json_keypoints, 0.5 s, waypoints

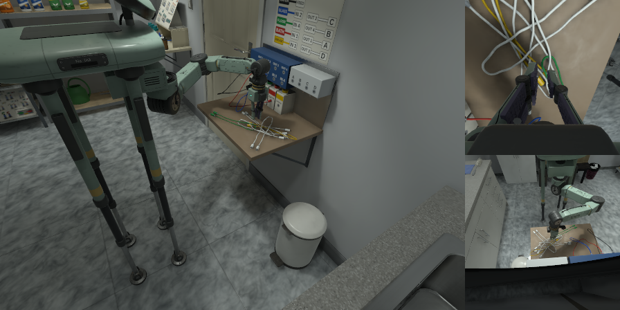R 656 -97 883, 0 0 -100, -100 -5 0, 16. Base. Camera -9 -960 1495, 41 66 -63, 86 -51 2
{"arm": {"points": [656.7, -97.2, 1002.6, 674.4, -95.7, 882.5, 638.4, -97.4, 882.6]}, "base": [0.0, 0.0, 0.000]}

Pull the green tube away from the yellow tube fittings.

{"arm": {"points": [656.0, -94.4, 974.6, 673.0, -89.8, 854.5, 638.4, -97.9, 854.6]}, "base": [0.0, 0.3, 0.000]}
